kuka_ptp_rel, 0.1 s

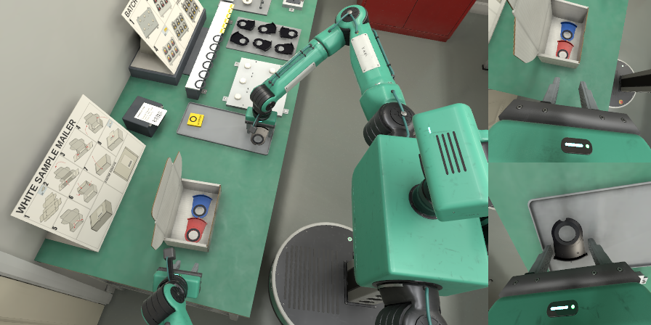R joints 97 80 -124 120 77 -66 -43, 422 -429 16, 0 0 -100, 100 -9 0, 73. L joints 99 48 -106 103 119 -55 -48, 580 140 179, -2 -56 -83, -100 3 1, 39. Torso joints 619. Base. Camera 426 306 1143, 3 -47 -88, -99 -11 2

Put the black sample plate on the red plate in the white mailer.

R: GRIP(57.9)
